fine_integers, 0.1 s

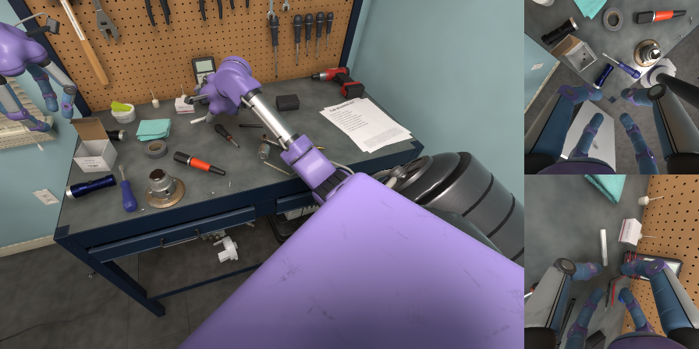R 748 -489 1002, 68 -19 -71, 27 -83 48, 54, tips 0 -37 179, 37 0 179, 0 37 179, -37 0 179. L 736 -48 1192, 0 0 -100, -49 -87 0, 54, tips 0 37 179, 36 0 179, 0 -36 179, -37 0 179. Camera 75 -55 1526, 46 -46 -76, -71 -71 0
74850,-48896,100182,25305,6223,9378,5388,0,-3668,17879,3669,-1,17883,-1,3680,17885,-3671,-2,17884,73604,-4758,119192,-30397,7888,-1,5359,0,3702,17912,3617,-2,17910,-2,-3617,17910,-3686,-1,17908

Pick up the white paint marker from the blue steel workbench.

75020,-48684,99949,25548,6294,9035,5381,0,-3662,17880,3690,-1,17846,-1,3695,17848,-3693,-2,17849,73599,-4779,119198,-30407,7890,-4,5381,0,3691,17912,3740,-2,17899,-2,-3740,17899,-3740,-1,17899
